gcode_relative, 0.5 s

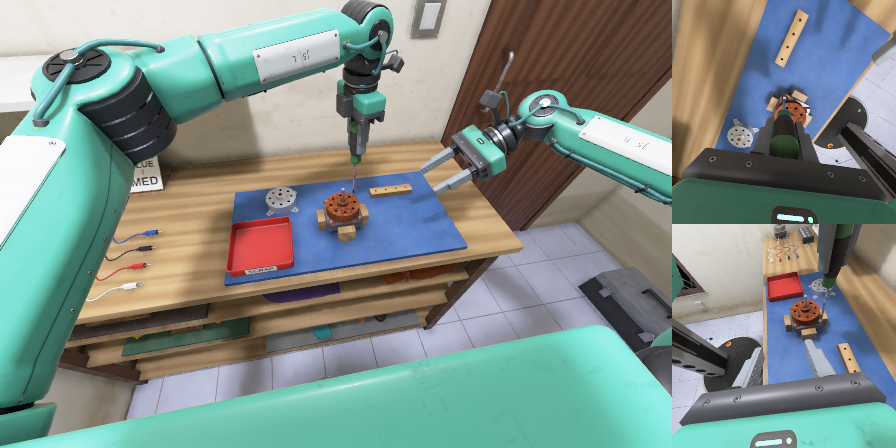R 506 -295 202, 0 82 -58, 100 0 0, 60. L 614 -149 235, 0 -1 -100, -95 -30 0, 29. Base. Head -10 50. Camera 131 -16 548, 63 -11 -77, -17 -98 0

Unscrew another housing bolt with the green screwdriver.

T2 G91 G1 X-1.5 Y-0.8 Z-13.7 A0.1 B0.5 C-18.2 S0.0
